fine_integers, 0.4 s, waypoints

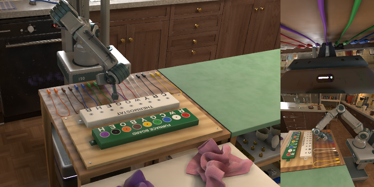R 417 -35 15, -82 -3 -57, 4 -100 0, 11. Base. Camera 1795 -504 770, -79 38 -49, 41 91 5
41712,-3480,1508,27651,543,-14464,1069,0,0,0

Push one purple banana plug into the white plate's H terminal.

42087,-3617,5089,28122,741,-13623,0,-21,0,3
